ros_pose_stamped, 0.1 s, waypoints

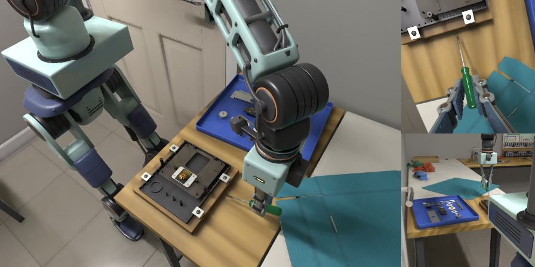R 646 -77 82, 0 0 -100, 6 100 0, 16. Base. Camera 701 -335 585, -39 52 -75, 84 54 -6
pose: {position: {x: 0.6457, y: -0.0769, z: 0.0819}, orientation: {x: 0.032, y: 0.999, z: -0.002, w: 0.002}}
gripper: {position: 0.0162}
base: {forward: 0.0000, left: 0.0000, turn_left: 0.000}

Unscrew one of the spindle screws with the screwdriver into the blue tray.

pose: {position: {x: 0.6359, y: -0.0761, z: 0.0749}, orientation: {x: 0.033, y: 0.999, z: -0.004, w: 0.001}}
gripper: {position: 0.0000}
base: {forward: 0.0004, left: 0.0007, turn_left: 0.000}
